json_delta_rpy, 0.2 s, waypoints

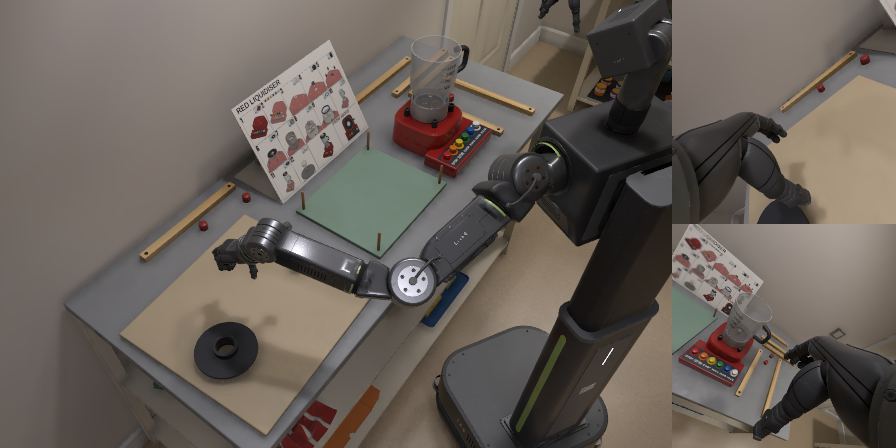R 449 -153 1285, 0 0 -100, 94 35 0, 81, tips 13 -10 103, 18 88 105, 3 90 105, -11 90 102, -24 88 86. L 269 770 989, 6 3 -100, -79 -61 -7, 72, tips 12 3 104, 20 -82 105, 5 -82 105, -8 -33 55, -18 -33 50. Base. Camera -588 881 2051, 62 -25 -74, -39 -92 -1

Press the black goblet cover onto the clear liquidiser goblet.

{"right": {"position": {"x": -0.1, "y": -0.2, "z": 0.2}, "rotation": {"roll": 0.1, "pitch": 0.0, "yaw": 0.0}, "thumb": {"thumb_x": -0.1, "thumb_y": 0.1, "thumb_z": 0.0}, "index": {"index_x": 0.0, "index_y": 1.0, "index_z": 0.0}, "middle": {"middle_x": 0.0, "middle_y": -0.1, "middle_z": 0.0}, "ring": {"ring_x": -0.1, "ring_y": -0.3, "ring_z": 0.1}, "little": {"little_x": 0.0, "little_y": -0.1, "little_z": 0.0}}, "left": {"position": {"x": -55.8, "y": 37.1, "z": -32.2}, "rotation": {"roll": -0.9, "pitch": 1.7, "yaw": 11.5}, "grip": 0.90, "thumb": {"thumb_x": 0.2, "thumb_y": -0.7, "thumb_z": 0.0}, "index": {"index_x": 0.1, "index_y": -0.2, "index_z": -0.5}, "middle": {"middle_x": 0.1, "middle_y": 0.0, "middle_z": 0.0}, "ring": {"ring_x": 0.0, "ring_y": 0.0, "ring_z": -0.2}, "little": {"little_x": 0.2, "little_y": 0.0, "little_z": 0.0}}, "base": {"forward": -0.1, "left": 0.1, "turn_left": 0.0}}
